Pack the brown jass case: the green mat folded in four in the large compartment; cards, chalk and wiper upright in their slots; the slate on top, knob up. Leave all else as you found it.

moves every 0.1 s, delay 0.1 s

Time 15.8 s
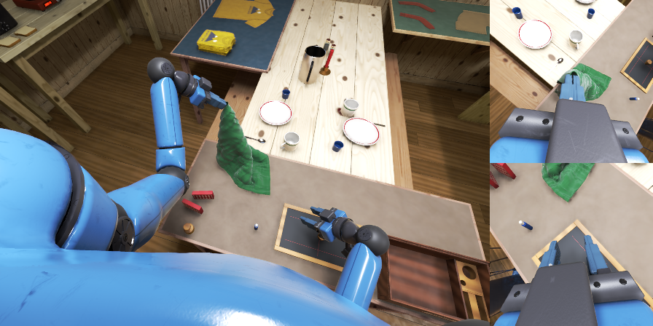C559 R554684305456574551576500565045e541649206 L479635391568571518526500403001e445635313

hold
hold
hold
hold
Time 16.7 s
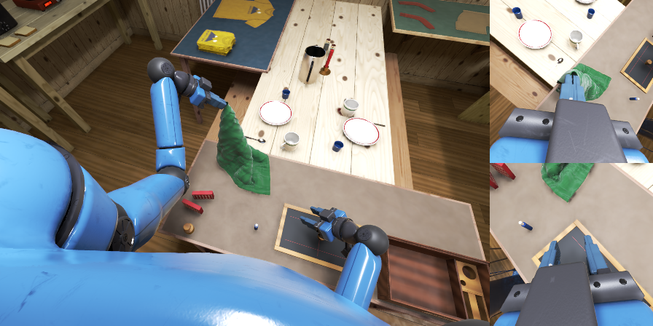C559 R554684306457575551577501564045e541649206 L479635391568571518526500403001e445635313

R490509513492515501500
R487511517490520501500
R484512520488523502500
R483513521487525502500
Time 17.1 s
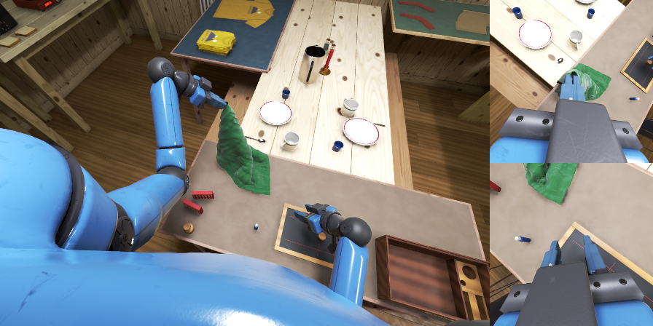C559 R549688312467580550589508545042e547650206 L479635391568571518526500403001e445635313

R483514521486526502500 L500500500
R483514521486526502500
R482514521486526502500
R482514520486526502500
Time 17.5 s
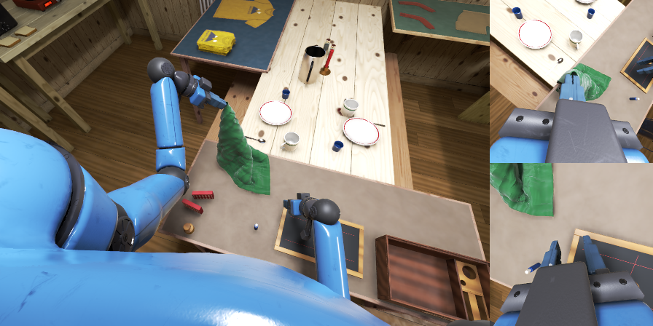C559 R542694321483589542599516506042e554652217 L479635391568571518526500403001e445635313

R482513520486526502500
R481513520486526502500
R481513519487525502500
R481513519487525502500
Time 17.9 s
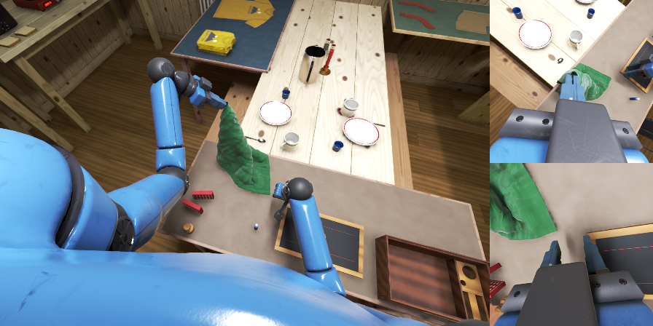C559 R534700330494596526592515465042e552652236 L479635391568571518526500403001e445635313

R482512518487524502500
R485509515489520502500
R488507512492516502500
R491505508494512501500
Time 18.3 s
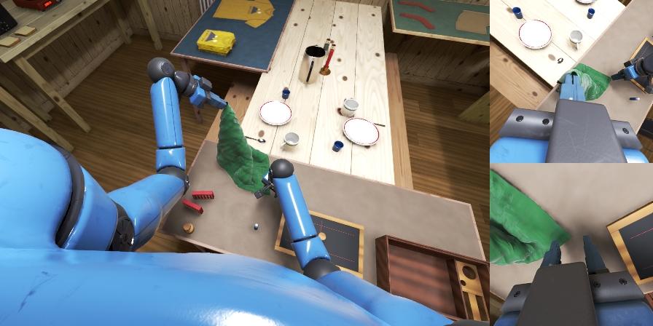C559 R526706338498600509574507433042e547648255 L479635391568571518526500403001e445635313

R494503505496508501500
R497501502
hold
hold
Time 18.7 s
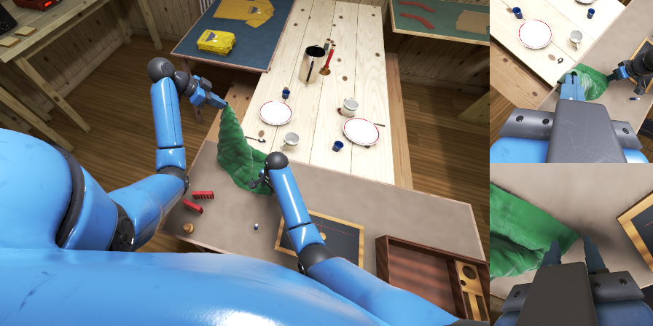C559 R523707341498600503564503424042e545646262 L479635391568571518526500403001e445635313

R500507499500500500500
R500514499
R500517500
R500516500
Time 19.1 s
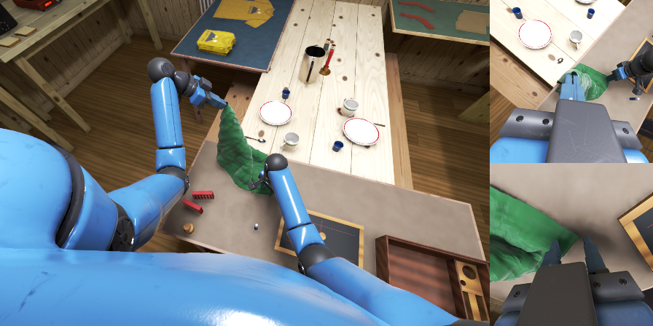C559 R523710340498600503564503424042e545646262 L479635391568571518526500403001e445635313

R500514499
R500511500500500500460
R500506500500500500460
R500503500501500500460
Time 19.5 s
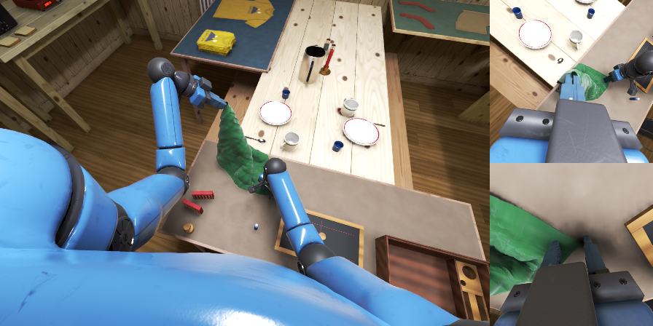C559 R523716340498600502564503424042e545646262 L479635391568571518526500403001e445635313

hold
R500503500500500500490
R501504499499500500493
R501503499500500500490
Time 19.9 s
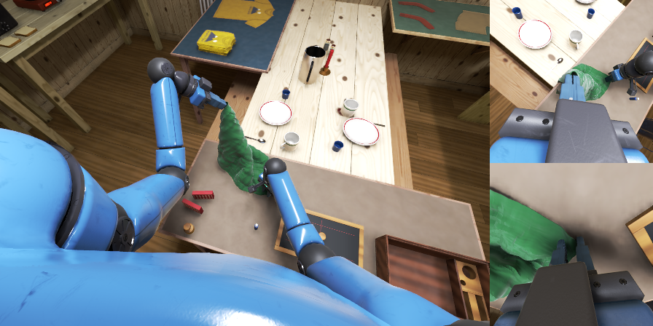C559 R523716341498600503564504424020e545646262 L479635391568571518526500403001e445635313

R501503499500500499490
R501504499499500499494
hold
hold
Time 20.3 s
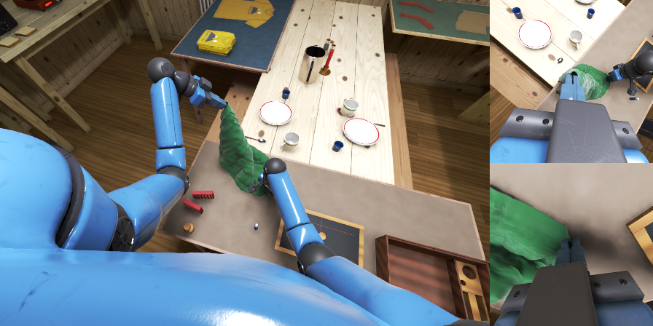C559 R523716341498600503565504424006e545646263 L479635392568571518526500403001e445635313

hold
hold
hold
hold
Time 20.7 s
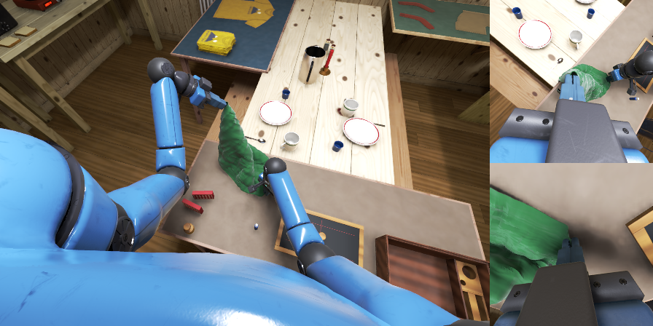C559 R523716341498600503564504424004e545646263 L479635392568571518526500403001e445635313

hold
hold
hold
hold
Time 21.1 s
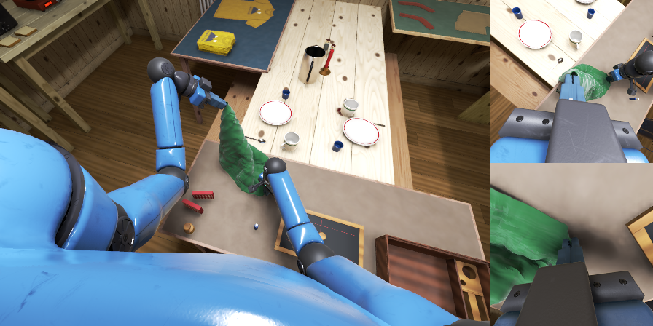C559 R523716341498600503564504424004e545646263 L479635392568571518526500403001e445635313

hold
hold
hold
hold
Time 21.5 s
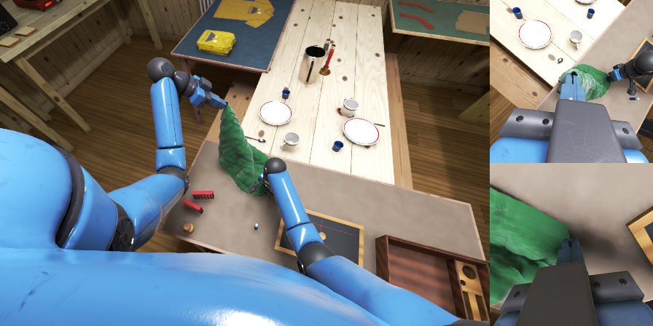C559 R523716341498600503564504424004e545646263 L479635392568571518526500403001e445635313

hold
hold
hold
hold
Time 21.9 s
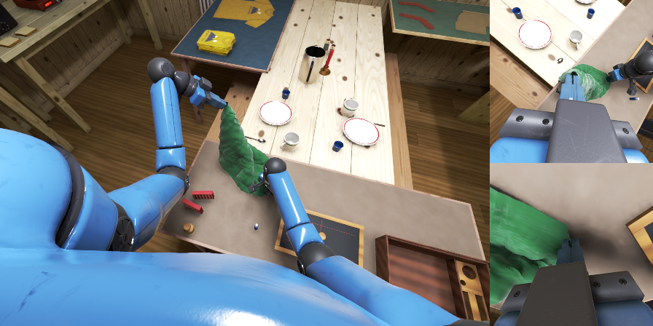C559 R523716341498600503564504424004e545646263 L479635392568571518526500403001e445635313

hold
hold
hold
hold
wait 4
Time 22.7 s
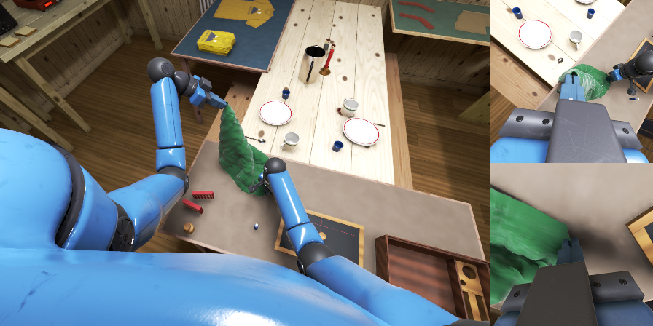C559 R523716341498600503564504424004e545646263 L479635392568571518526500403001e445635313

hold
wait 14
R501503498
R504498499501497500500 L501501501
R507491501503493500500 L501502500
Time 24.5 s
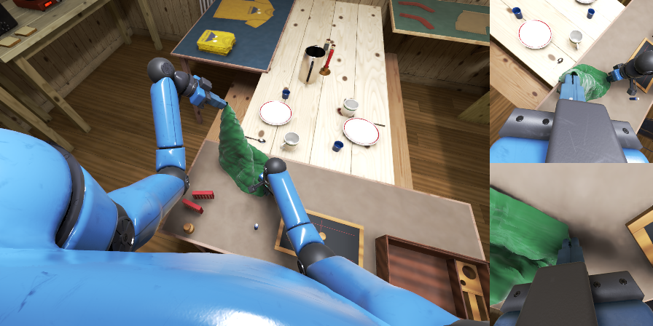C559 R523716341498600503565504424003e545646263 L479635392568571518526500403001e445635313

R511479504506488500500 L502503499500501500500
R514469506509483500500 L503503499500502501500
R517462506510479499500 L503504499500503501500
R519459507511477499500 L504505499500503501500
